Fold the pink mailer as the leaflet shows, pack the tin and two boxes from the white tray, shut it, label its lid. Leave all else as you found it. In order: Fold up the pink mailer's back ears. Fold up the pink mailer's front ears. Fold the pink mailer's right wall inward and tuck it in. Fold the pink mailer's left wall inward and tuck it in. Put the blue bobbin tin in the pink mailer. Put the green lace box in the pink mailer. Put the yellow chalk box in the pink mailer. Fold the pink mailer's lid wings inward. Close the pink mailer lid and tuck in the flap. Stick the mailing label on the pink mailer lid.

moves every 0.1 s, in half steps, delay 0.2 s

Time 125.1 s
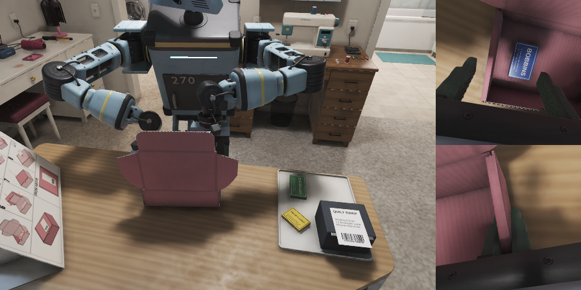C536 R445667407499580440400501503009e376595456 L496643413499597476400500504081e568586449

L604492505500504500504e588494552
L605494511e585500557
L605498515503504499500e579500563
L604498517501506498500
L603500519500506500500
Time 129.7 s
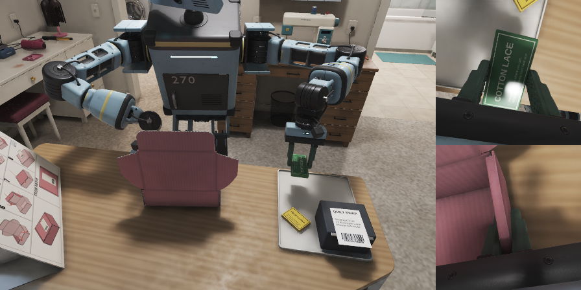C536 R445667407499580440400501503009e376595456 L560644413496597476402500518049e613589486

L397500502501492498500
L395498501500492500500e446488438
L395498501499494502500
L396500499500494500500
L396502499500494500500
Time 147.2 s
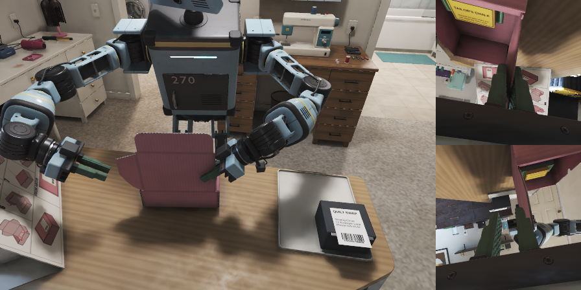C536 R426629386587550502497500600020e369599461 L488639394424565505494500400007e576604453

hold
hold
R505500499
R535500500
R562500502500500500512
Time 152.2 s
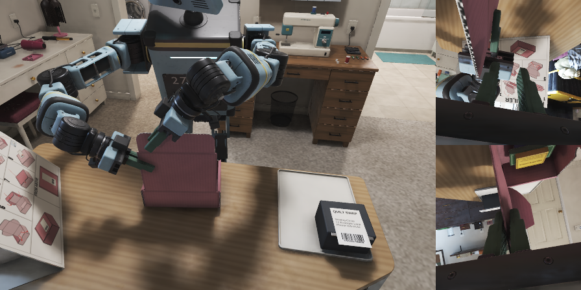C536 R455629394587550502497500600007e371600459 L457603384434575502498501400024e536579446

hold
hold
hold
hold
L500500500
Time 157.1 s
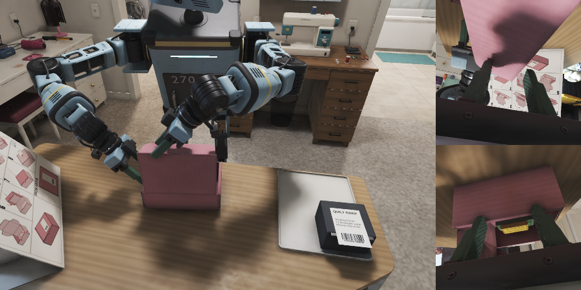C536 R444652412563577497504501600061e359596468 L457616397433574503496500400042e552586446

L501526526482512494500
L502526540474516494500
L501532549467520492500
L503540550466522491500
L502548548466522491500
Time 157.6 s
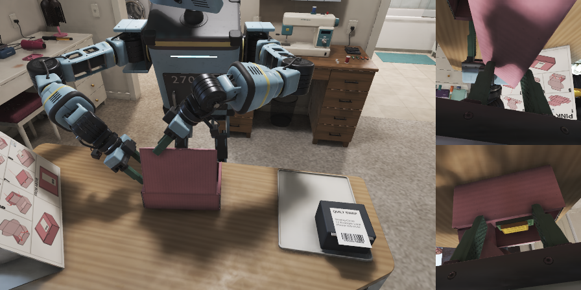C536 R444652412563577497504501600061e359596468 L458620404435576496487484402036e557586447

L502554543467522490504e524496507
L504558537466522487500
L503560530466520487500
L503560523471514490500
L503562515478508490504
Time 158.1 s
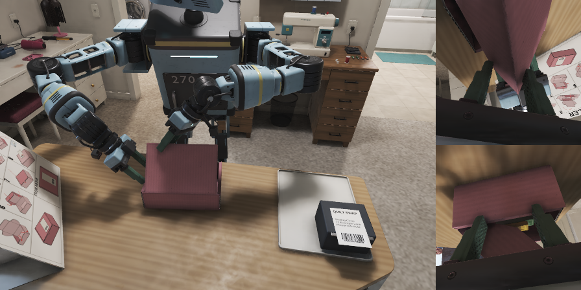C536 R444652412563577497504501600061e359596468 L458631418439577484467456416041e565586449

L503560506485504489500
L503552499492500493500e490514497
L503536495
hold
L502508492
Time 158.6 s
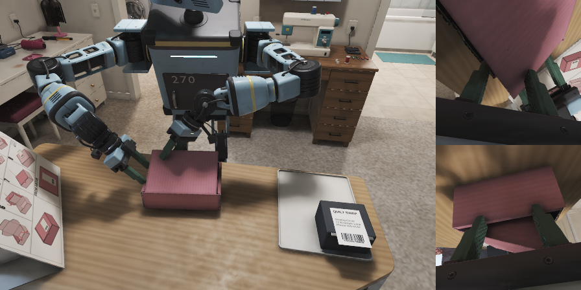C536 R444652412563577497504501600061e359596468 L458645423442578476460447425047e565589448

hold
L502506492502498497510
L503506495517494494500
L502502501533490491515
L501500505538488490500
L499500509540488491508
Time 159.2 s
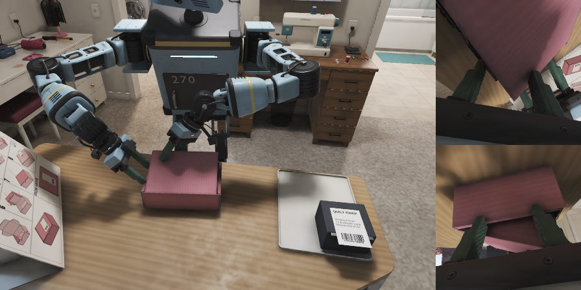C536 R444652412563577497504501600061e359596468 L458646423444580479460451422057e564589448

L501516514539494493500
L501528514533498496500
L501532510522500499500e490520497
L500530504
L500528500503500499500
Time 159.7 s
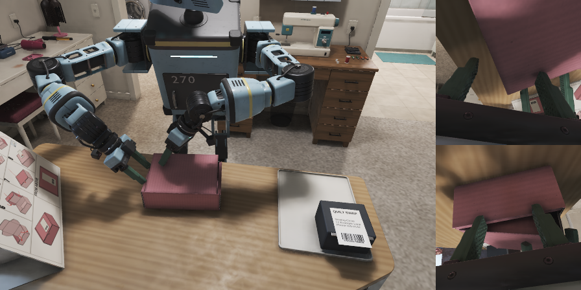C536 R444652412563577497504501600061e359596468 L458648426450587503464483408076e560592447

L500524500503500499500
L499516497503500499500
hold
hold
L506468497504498498500
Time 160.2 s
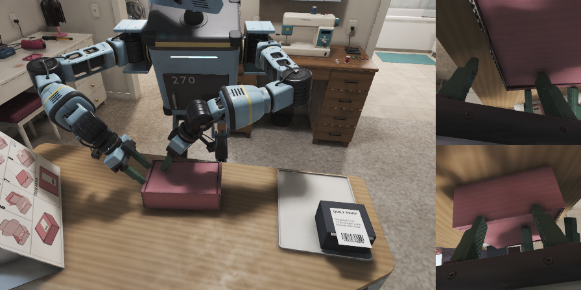C536 R444652412563578497504501600061e359596468 L458653427450586507464487408076e559595447

R500522500502498504495 L520432498506494497495
R489496496 L557432494509486496500
R478470490503500502481 L595462493516476493495e578470525
R467452481505502496500 L618476493518472492500e591478535
R458458480505500491477 L623480496519470491496e590482541
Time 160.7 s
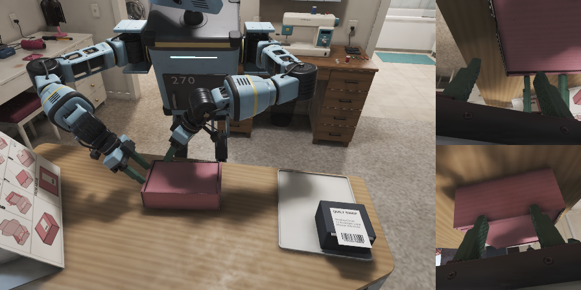C536 R443653412563578498503500600056e358596468 L464643427451587508469491405071e564590448

R453468482505500491500 L625484497521468492500e587488546
R454472480505500491477 L623486496521468492496e580488549
R454472480506500490500 L624486494519470491500e574488553
R457472482506500490500 L624484494520470489496
R474484489 L623486496520470489500
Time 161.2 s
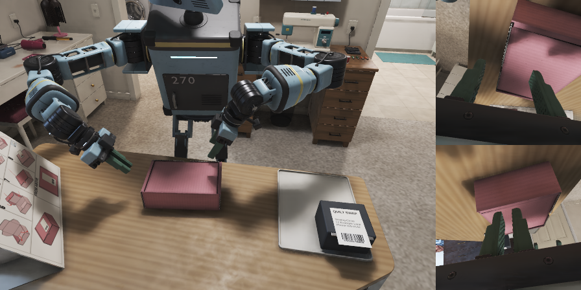C536 R432642406567574501503496600004e356594471 L497637425455589510497510401059e588585459

L623490496519470491497
L626488495519470491500
L625490492519468491497e540494547
L624492494519468491500e533492543
L626494495520470489497
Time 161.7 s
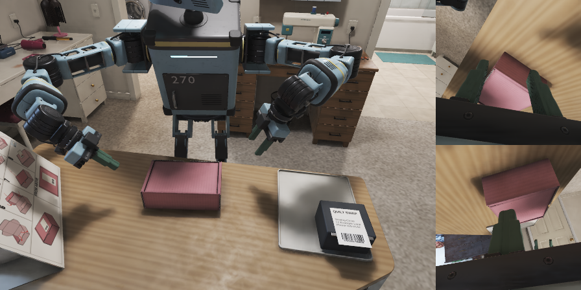C536 R426638404571571502503493600000e355594472 L531633424460590514526526407052e604584474

L626494495520470489500
L627498493520468489497
L625496492519468491500
R500500500 L624496494519470491497e506494510
L624496494520470489500
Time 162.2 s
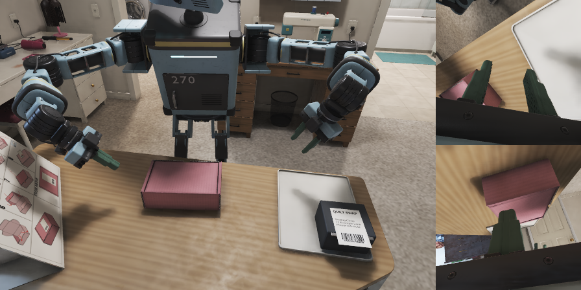C536 R426638404571571502503493600000e355594472 L565631422463591520555539426043e611584484

L617494495518472490500
L574500497511482493500
L524502498
hold
hold
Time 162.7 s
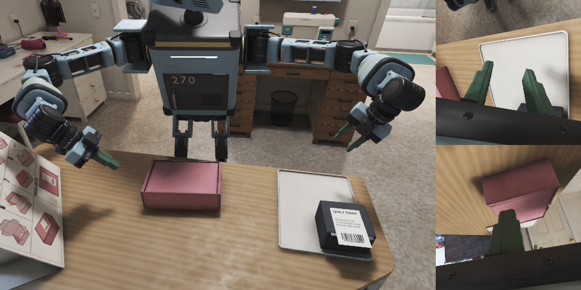C536 R426638404571571502503494600000e355594472 L595630421463590525574545449040e612583485

hold
hold
L501502498
L501502498
hold
hold
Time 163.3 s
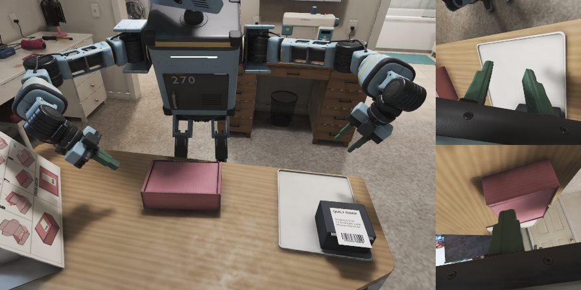C536 R426638404571571502503493600000e355594472 L595630420464590525574544449040e612583484

hold
B499502498
B498504496
B498506495
B497508493
B496510491
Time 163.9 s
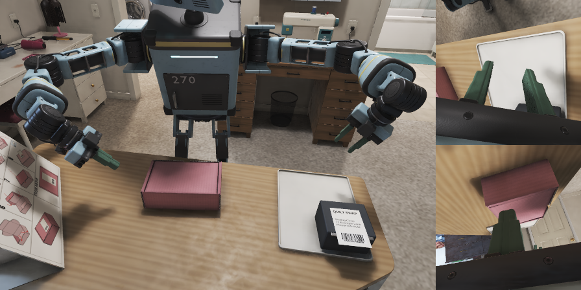C536 R426638405571571502504493600000e356594473 L595630420464590525574544448040e612583484

B496511489
B495513487
B494515485
B494517484
B493518483
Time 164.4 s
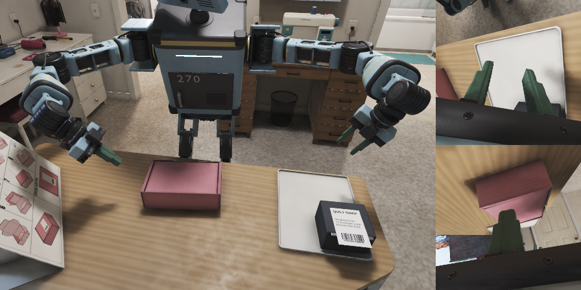C536 R426638409571571499508493599000e359594479 L596630417465590527571544445040e615583481

B492520480
B492522478
B491524477
B490525476
B490527475
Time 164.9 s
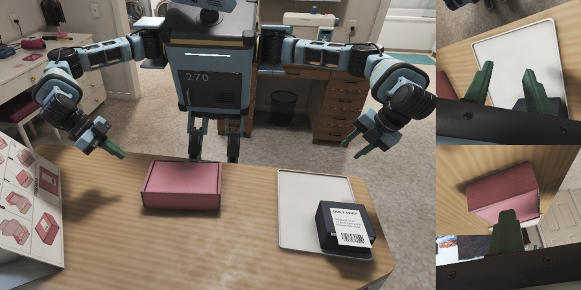C536 R428638417571571494515494599000e365594491 L597630413467590529567544440040e621583475

L500500500 B490528473
B489530471
B489531471
B488532469
B488533468
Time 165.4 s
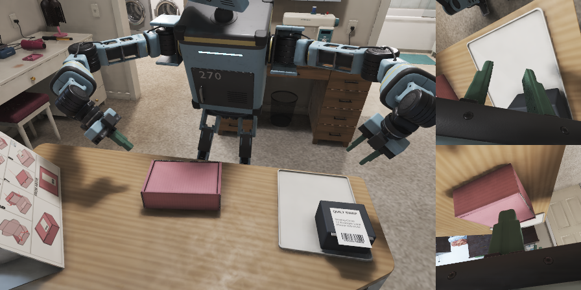C536 R431638428570571487525493597000e375594508 L599630406470590532561544434040e628583466

B487535467
B487536466
B487537465
B487537464
B486538464
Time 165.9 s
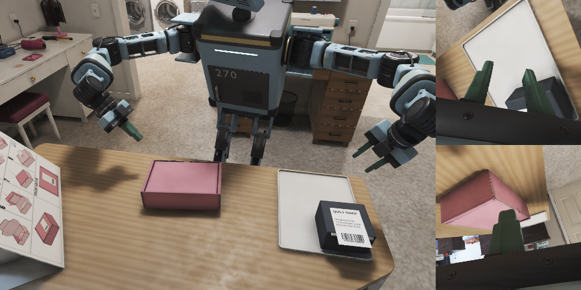C536 R436638441567571478537494593000e391594527 L600630399475590536552544427040e637583454

B486539463
B486540462
B485540462
B485540461
B485541460
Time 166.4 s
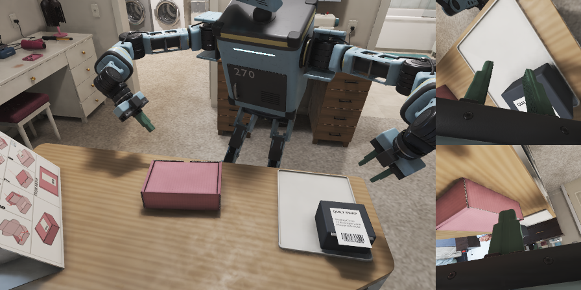C536 R444638454564571469550494587000e411594545 L600630389480590539541544420040e644583439

B485542460
B485542460
B486541461
B486541461
B485541461
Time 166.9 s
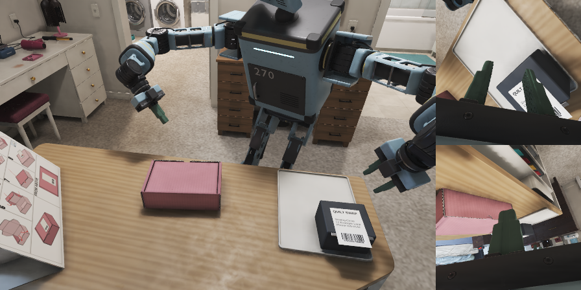C536 R454638467558571460562494578000e435594563 L599630380486590542529544415040e650583423

B485541461
B485541461
B485541461
B486540462
B486539462
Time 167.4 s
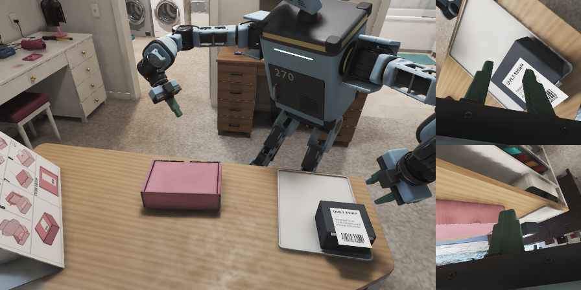C536 R465638479552571452573494568000e461594576 L596630371492590543516544412040e653583405

B486538463
B486538464
B487537465
B487537465
B487535466
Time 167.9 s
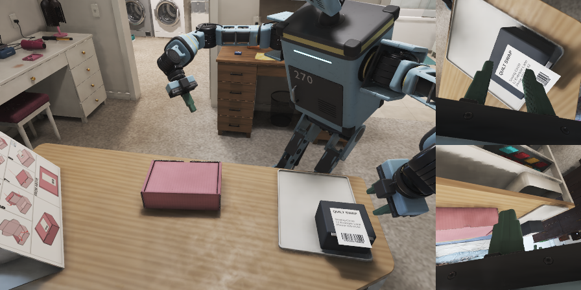C536 R478638488544571445582494557000e487594584 L592630363498590544503544410040e653583389

B488534467
B488533468
B488531470
B489530471
B489529472
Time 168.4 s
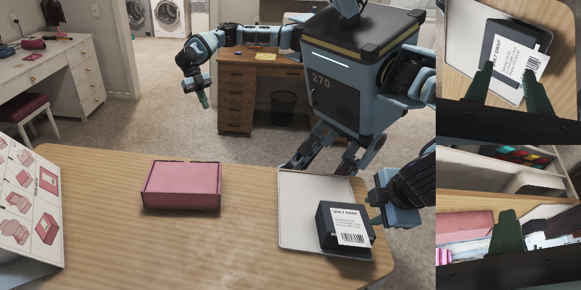C536 R490638494537571440588493547000e512594589 L587630356504590544492544410040e651583374

B490528474
B491526476
B491524477
B491522478
B492521479
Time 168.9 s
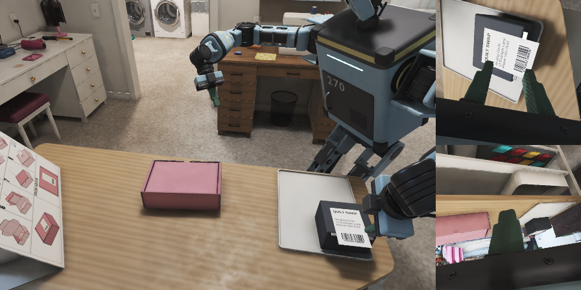C536 R500638498531571436592494537000e532594590 L583630350508590543483544412040e648583362

B493520481
B493518483
B494516485
B494514486
B495512488
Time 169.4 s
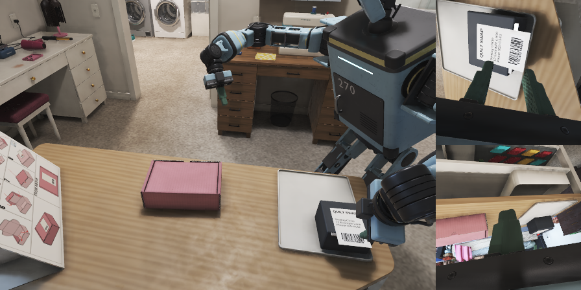C536 R508638500526571434595493531000e547594590 L580630347511590542477544413040e646583354

B496510490
B497509492
B498507494
B498505496
B499502497
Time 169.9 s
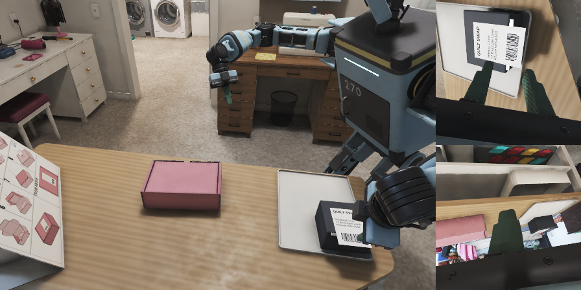C536 R512638502523571433596493527000e555594590 L578630345513590542473544414040e644583349

hold
hold
hold
hold
L503534488519490495500
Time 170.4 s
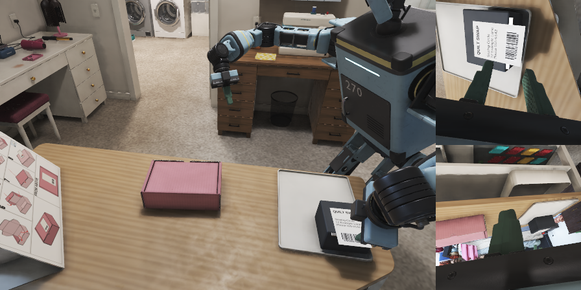C536 R513638502523571433596493526000e557594589 L577630345513590542473544414040e643583348

L503568479538478490500
L512582488543476490500
L521580515536480494500
L523556532523486497500
L515524534
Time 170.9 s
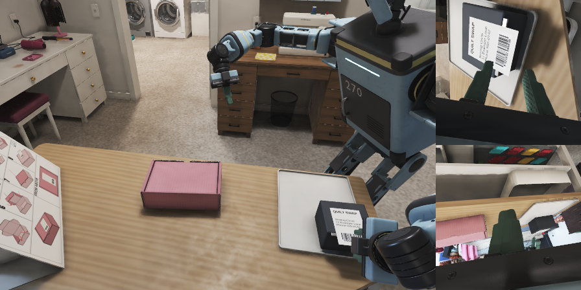C536 R512638502523571433596493526000e557594590 L579644343511575565487566426040e638591349

L506504534
L502500532500500500480
L503500523
hold
hold
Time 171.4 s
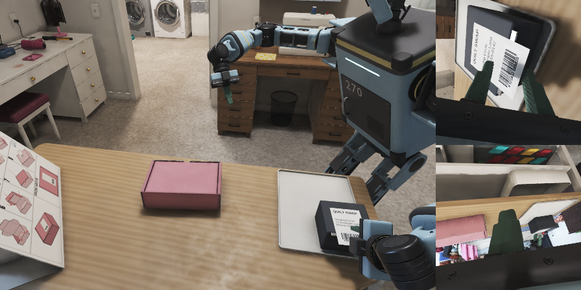C536 R513638502523571433596493526000e557594589 L582649352509571570491571430032e645596347

L501500505500500500480
hold
hold
hold
hold
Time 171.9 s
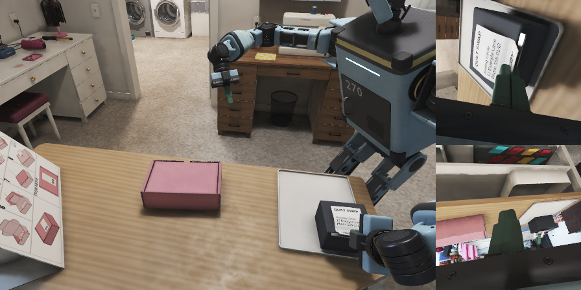C536 R513638503523571433596494526000e557594589 L582648354509570571490571430000e646595347

hold
L498508492496500500500
L499490497
L501468503
L501448510492500502500e522472494
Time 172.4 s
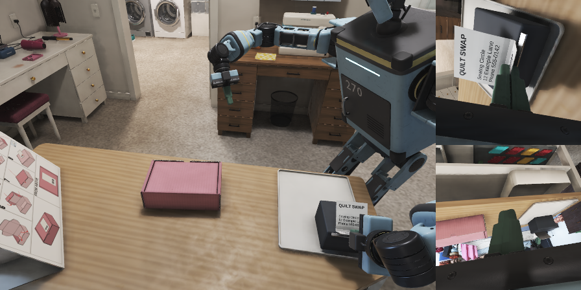C536 R513638502523571433596493526000e557594589 L582648354509569571491572431000e646595347

L501438514487502502500e521466496
L500432512479512504500
L500428507473524507500
L500426504467534509500
L501428503467534509500
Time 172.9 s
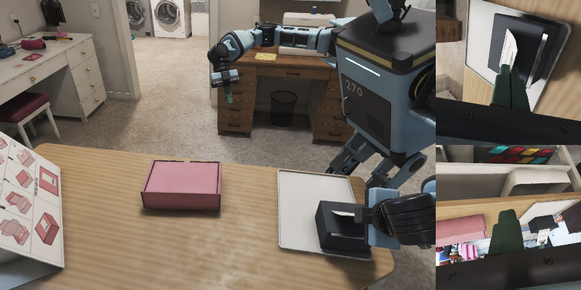C536 R513638502523571433596494526000e557594589 L583632356511578561484562423000e650589346

L499452502478522506500
L500484500493508500500
hold
hold
L481494535492534509500
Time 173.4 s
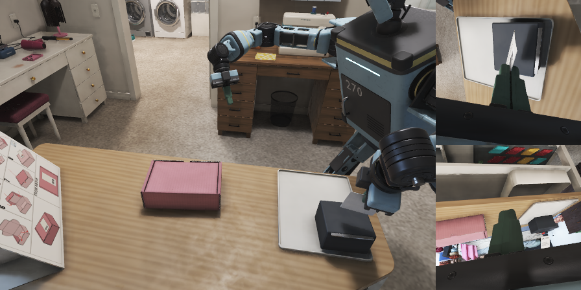C536 R513638502523571433596493526000e557594589 L583620357517589542466545417000e649582347

L464486574485566521500e466478510
L454482589480578526500
L457484586481578524500
L457486581483580520500
L458486580484580519500
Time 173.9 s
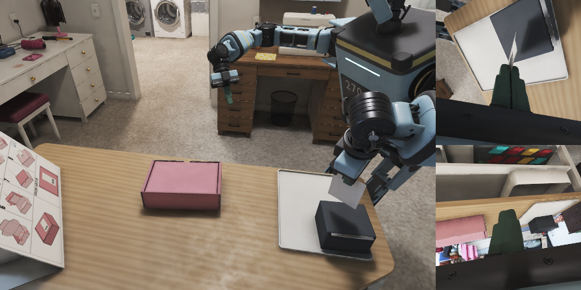C536 R513638502523571433596493526000e557594589 L575617371519596522426529439000e643579349

L459488582484580516500e442478531
L459490582483580513500e440476534
L459492578482580510500e440476539
L459492578482580510500e440478543
L459496578481580509500e444482544
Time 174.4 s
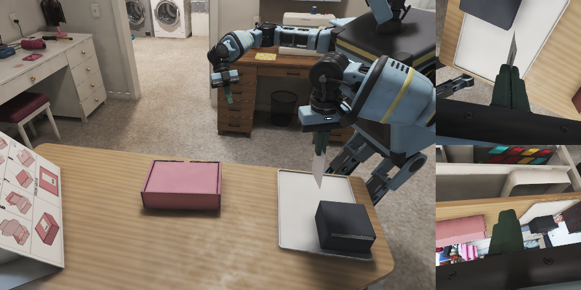C536 R513638502523571433596493526000e557594589 L564614394510599495401510505000e626573356

L461498579480580507500e444484548
L462498577478580506500e447484550
L460500576476580505500e451484552
L460504576476580502500e450488557
L461506574474580501500e457490554
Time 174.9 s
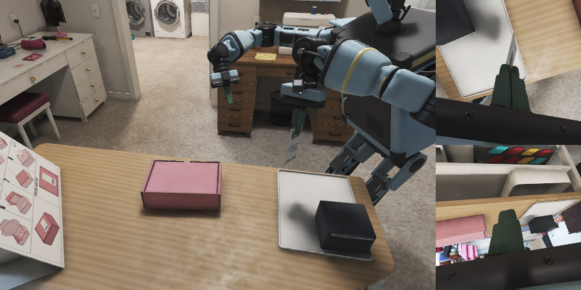C536 R513638502523571433596494526000e557594589 L553613415490596474430512571000e611568369

L461506574474578501500e461490554
L460506576472578500500e465488556
L461510574469578501500e467492557
L462510573468578500500e470494554
L461510574468576500500e474494552
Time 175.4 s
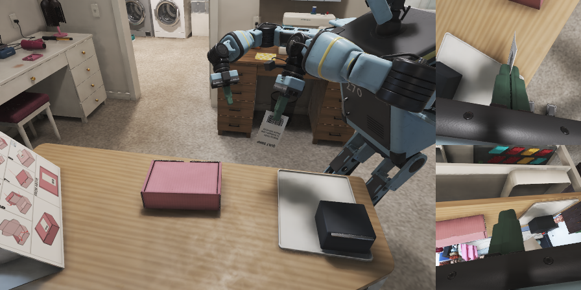C536 R513638502523571433596493526000e557594589 L543615436467588466495534594000e599565385

L461514574465576500500e476496553
L462516573462576501500e480496551
L462516573462574501500e482496550
L461514574462574501500
L464514569462570501500
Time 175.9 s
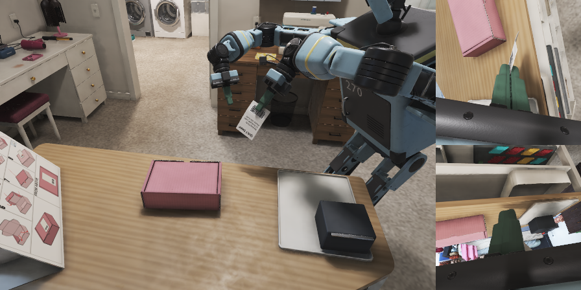C536 R513638502523571433596493526000e557594589 L532619456443577471553561559000e592563399

L478508541476544502500
hold
L500500500
hold
hold
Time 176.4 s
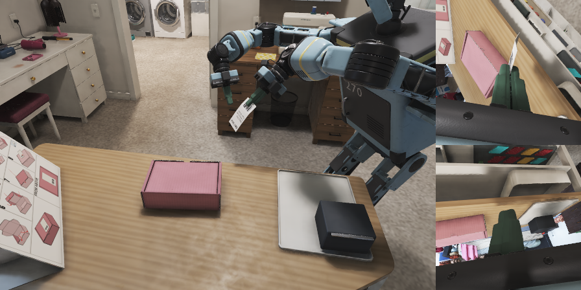C536 R513638502523571433596493526000e557594589 L527621468432570480568571519000e589563408

hold
hold
L502498501
hold
hold
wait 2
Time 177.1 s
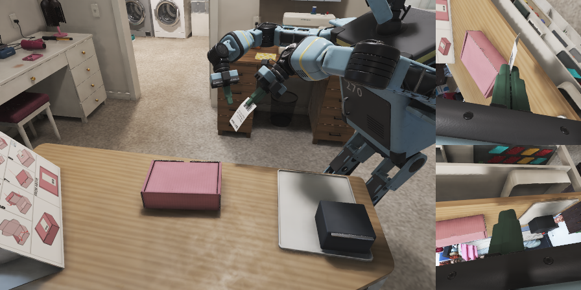C536 R513638502523571433596493526000e557594589 L527621468432570480568571519000e589563408

B501498502
B502496504
B502494505
B503492507
B504490509
B504489511
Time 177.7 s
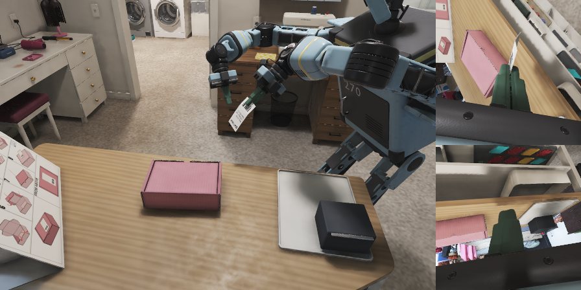C536 R511638502524571433596493527000e555594590 L526621468432571480568571520000e589563408

B505487513
B506485514
B507483516
B508481518
B508480520
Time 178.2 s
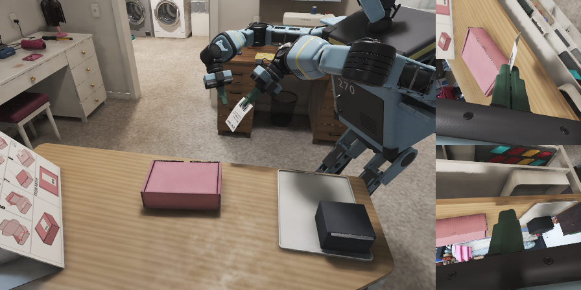C536 R506638501527571435595493532000e546594591 L523621467433570476566571523000e588563411

B509478521
B509477522
B510475524
B511473525
B512472526
